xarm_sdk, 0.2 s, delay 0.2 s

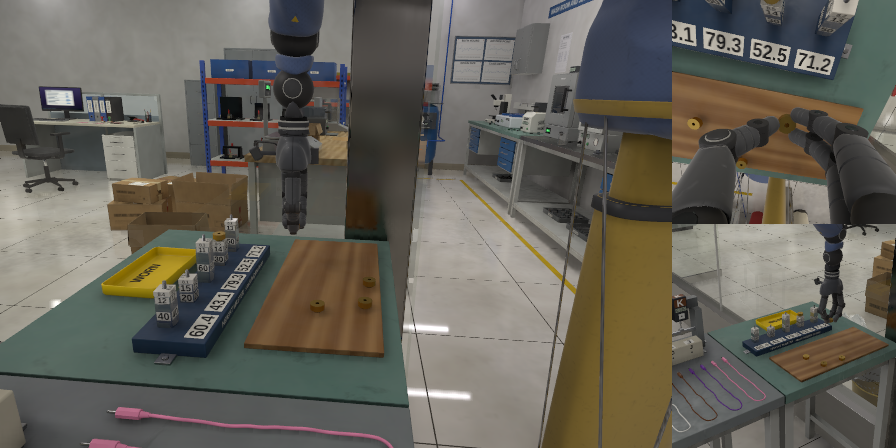R -198 -819 112, 1 0 -100, -100 6 -1, 13, tips 0 -18 176, 15 18 178, -15 17 177. Base. Camera 629 -837 373, -94 12 -31, 12 99 3
arm.set_servo_cartesian([-198.0, -818.6, 111.5, -179.6, 0.0, -93.7])
arm.set_gripper_position(71)
arm.move_thumb(0.0, -17.6, 176.3)
arm.move_index(15.2, 17.7, 177.8)
arm.move_middle(-15.2, 17.4, 177.3)
base.move(0.0, 0.0, 0.0)

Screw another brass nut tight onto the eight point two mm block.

arm.set_servo_cartesian([-230.3, -888.3, 133.9, -179.9, -0.6, -51.2])
arm.set_gripper_position(0)
arm.move_thumb(0.0, -6.7, 172.3)
arm.move_index(15.2, 8.3, 174.2)
arm.move_middle(-15.2, 9.0, 174.5)
base.move(-0.1, 0.0, 0.0)
